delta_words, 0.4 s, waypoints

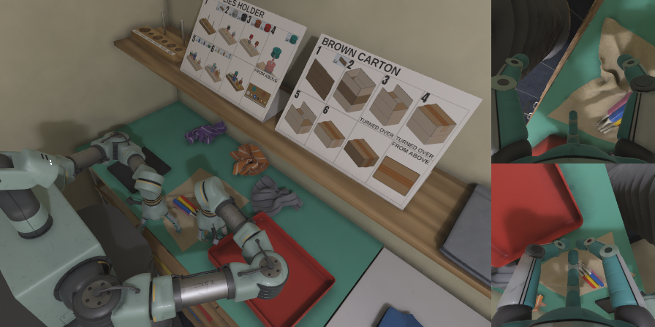R -57 944 574, 0 100 1, -95 0 30, 10, tips 0 -13 147, 11 7 147, -11 7 147. L -262 1017 655, -2 100 -2, -32 2 95, 142, tips 0 79 146, 68 -39 146, -68 -40 146. Base. Camera 1043, 4 71 70, 100 -6 0

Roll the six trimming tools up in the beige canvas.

R right 0t500500499i500500500m499500499 L left 1 down 6 near 2 close 1t500500500i499500500m500500500 B500500500
